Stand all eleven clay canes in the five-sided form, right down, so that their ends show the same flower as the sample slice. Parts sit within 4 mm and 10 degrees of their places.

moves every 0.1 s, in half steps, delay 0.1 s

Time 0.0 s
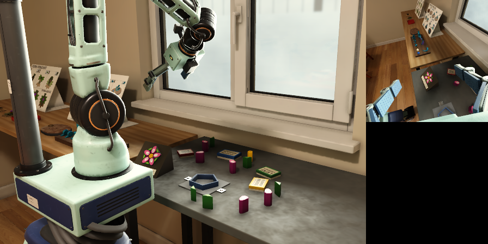C516 R488549548458563566577487562138e452460463

hold
B499502500
B496507500
B493513500
B489520500
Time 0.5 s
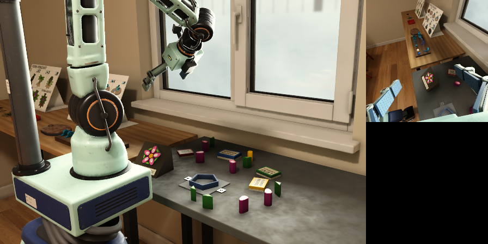C516 R486549548458563566577487562138e451460463

B486526499
B484530499
B483532499
B482533500
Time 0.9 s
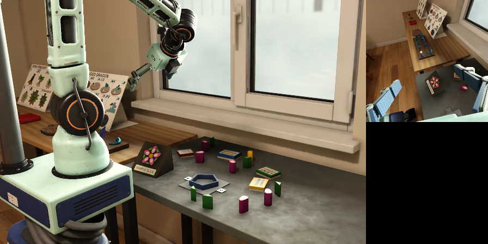C516 R473549551458563566578487562138e439460466

B482534500
B483532499
B485528499
B488523499
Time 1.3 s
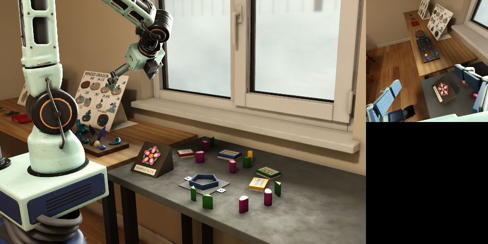C516 R457549555459563566578487561138e423460470

B490519500
B493513500
B497506500
hold
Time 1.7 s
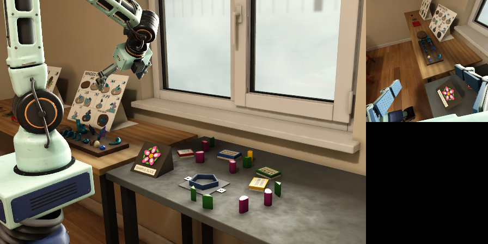C516 R449549557459563566578487561138e414460472

hold
hold
hold
hold
R505500504502502501500
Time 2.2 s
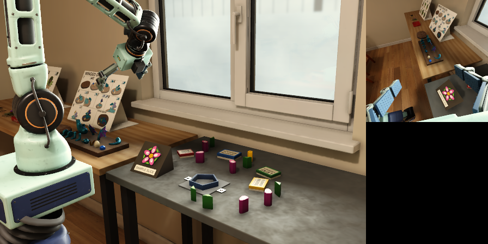C516 R450549557459563566578487561138e414460472

R516502512502508504500
R531504522501514508500
R546506532501518511500
R560510540502524514500
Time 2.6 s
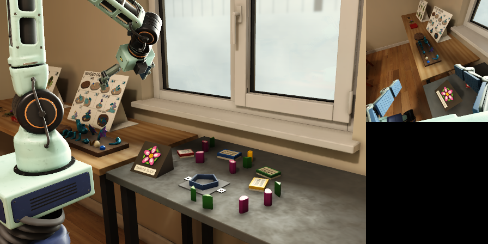C516 R453549560461561569582489557138e416460474

R573518546500532516500
R587530549499538517500e552512544
R599542549498542519500e555516557
R612556549495548519500e558522565
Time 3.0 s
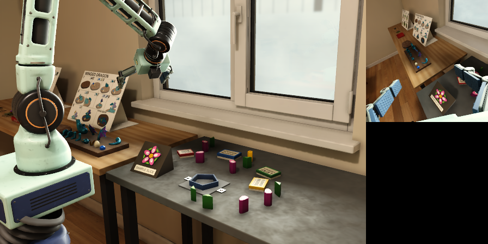C516 R469553569469557576593500537138e428462481

R623570542492552517500e555530569
R625582533489552514500e550536578
R626592524486554512500e543544583
R628598516485554509500e536550590
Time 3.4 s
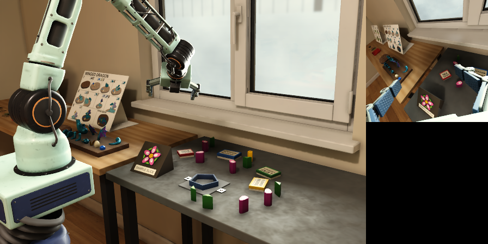C516 R495568578489559580599515502138e441468498

R623598506483554505500e526556592
R618592500484552500500e514558591
R606580493485548496500e504560585
R598568489485544493500e495560580
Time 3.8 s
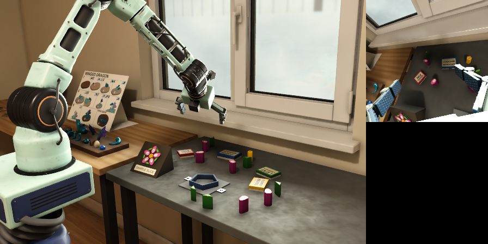C516 R522589580515568572591518463138e448481518

R588554489486538489500e488560572
R577544490490534487500e483558566
R565530493493528487500e481552559
R554518497493524487500e478546549
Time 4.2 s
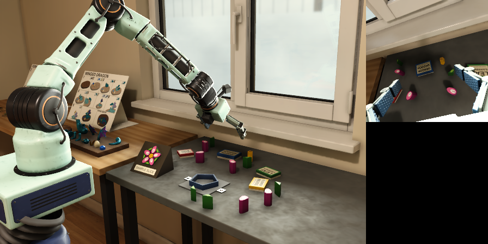C516 R541602578537573558578509438138e447494533

R541512500494518488500e480538538
R528506500498514490500e482530529
R518502499498510493500e487520520
R509500502e493510509
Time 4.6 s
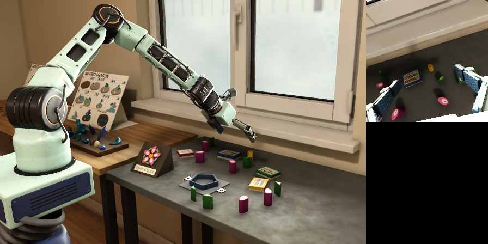C516 R550605577550571549569501428138e444503542

hold
hold
hold
R503502502501504498460
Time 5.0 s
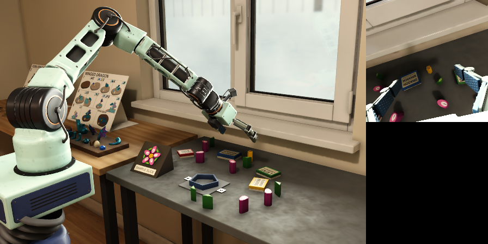C516 R551605577552571547568499426138e443504543

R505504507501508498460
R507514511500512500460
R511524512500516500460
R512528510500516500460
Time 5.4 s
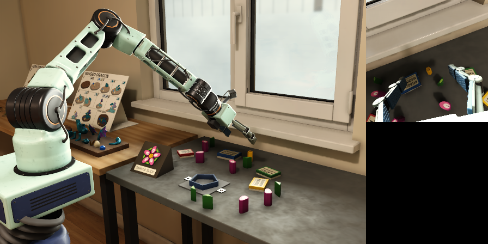C516 R553607579556571544562500422108e443505544

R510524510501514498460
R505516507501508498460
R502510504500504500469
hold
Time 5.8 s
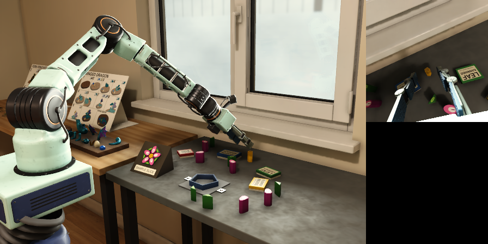C516 R555612581560570539555500417050e442510547

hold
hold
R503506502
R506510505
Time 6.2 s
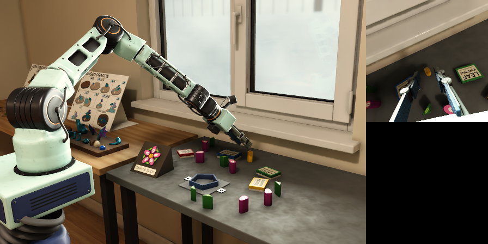C516 R555612581560570539555500416041e443510547

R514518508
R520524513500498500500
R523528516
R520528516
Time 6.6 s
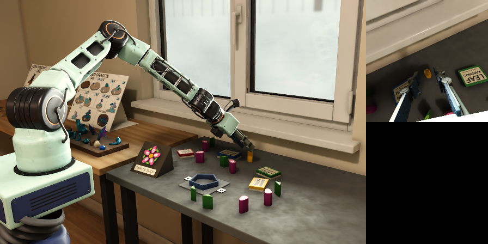C516 R558617583559570539556500417041e446514547

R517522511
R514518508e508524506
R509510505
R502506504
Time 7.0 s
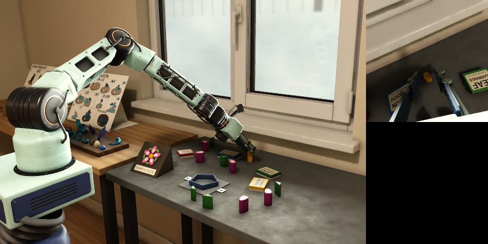C516 R562622585559571539556500417041e450520548

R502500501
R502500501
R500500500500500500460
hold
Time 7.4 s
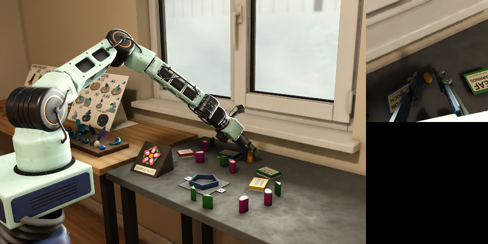C516 R562622586559570539556500417041e450521548

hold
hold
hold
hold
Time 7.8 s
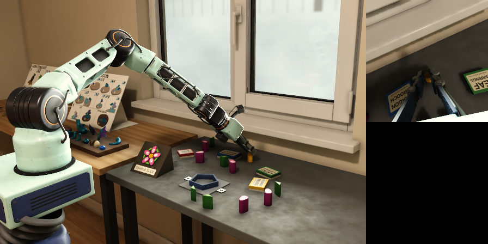C516 R562622586559570539556500417018e450521548

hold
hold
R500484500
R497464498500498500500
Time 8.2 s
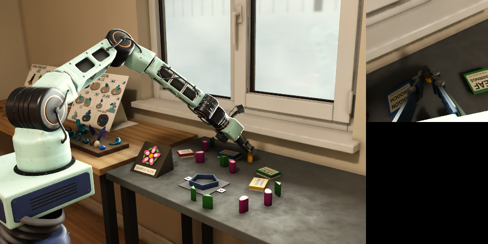C516 R562622586559570539556500417017e450521548

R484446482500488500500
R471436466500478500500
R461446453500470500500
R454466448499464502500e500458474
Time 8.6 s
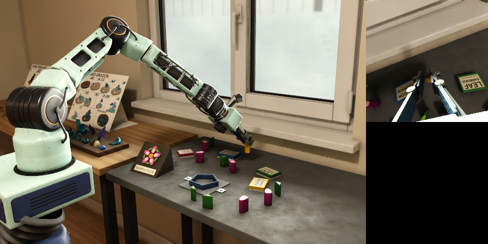C516 R558610581555570546565499424017e448511545

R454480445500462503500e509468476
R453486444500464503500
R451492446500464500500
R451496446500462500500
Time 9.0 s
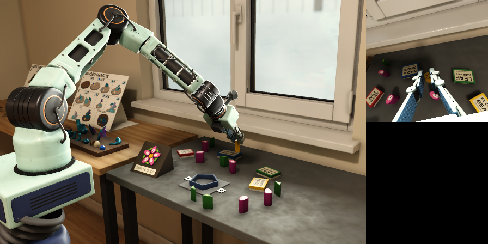C516 R547605569541570558582499443017e449503540

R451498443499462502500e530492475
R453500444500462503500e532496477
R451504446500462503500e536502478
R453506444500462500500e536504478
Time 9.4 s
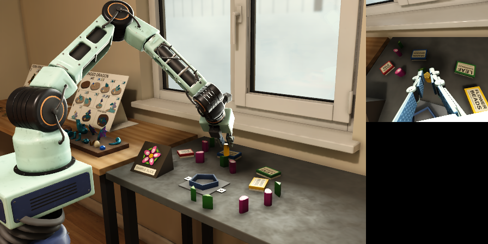C516 R536605557523570567595499469017e454500534

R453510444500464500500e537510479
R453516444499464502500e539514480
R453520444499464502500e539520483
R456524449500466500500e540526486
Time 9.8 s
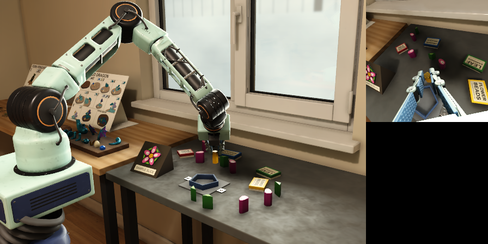C516 R526607545505571570600498495017e462501530

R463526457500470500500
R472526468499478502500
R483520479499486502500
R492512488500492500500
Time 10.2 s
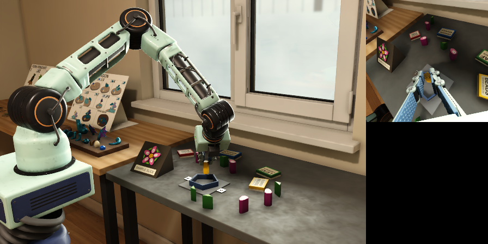C516 R518613537491571570599499514017e469506527

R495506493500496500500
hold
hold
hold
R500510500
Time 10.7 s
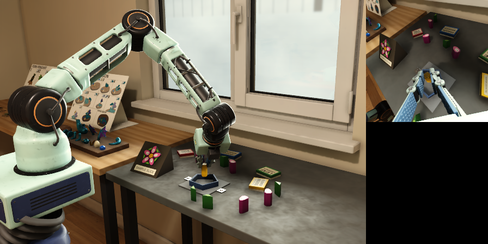C516 R518614536489571570599499517017e470507527

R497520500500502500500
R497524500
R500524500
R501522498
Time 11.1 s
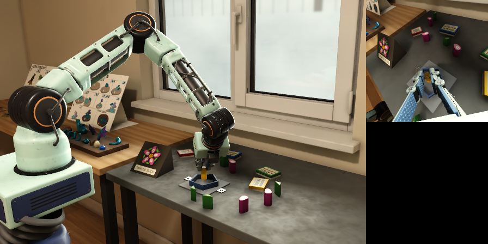C516 R517617536490571570599499516017e471509527

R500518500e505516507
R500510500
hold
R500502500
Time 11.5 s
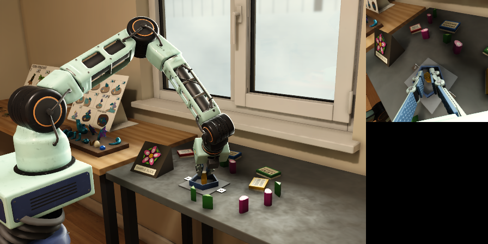C516 R517621536490571570599499516017e473512528

hold
R500502500
hold
R500502500500500500510
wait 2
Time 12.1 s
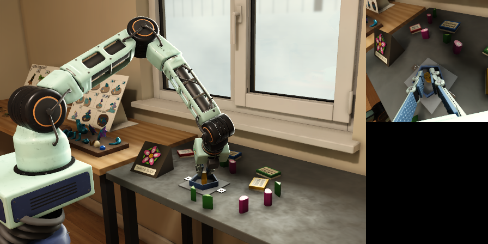C516 R517621536490571570599499516019e473513527

hold
R500498500
R500484500
R503466502500500500516
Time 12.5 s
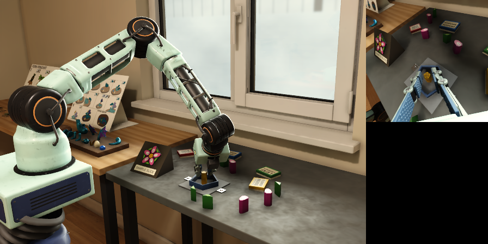C516 R517621536490571570599499516028e473512527

R520448513500496500500
R542440528500492500500e490482497
R565456544499490502500e506508499
R576480556499490502500e524530496
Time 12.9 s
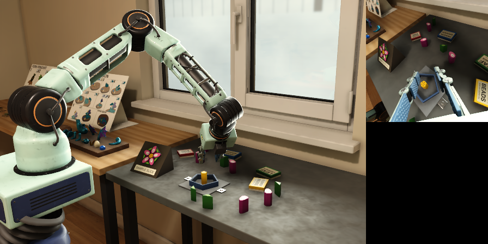C516 R524610540487571569598499520044e470508526

R580500557500490500500e537546492
R577508551503490500500e543556488
R563518543503492500500
R545522531501496498500
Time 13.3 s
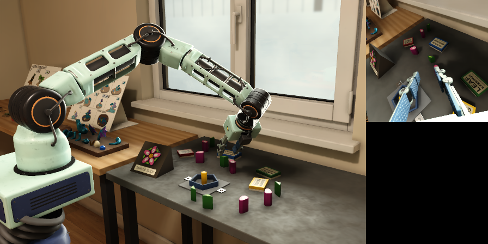C516 R540610552480571567596500528044e478517525

R526518518
R515512510
R507506503501500498500
hold
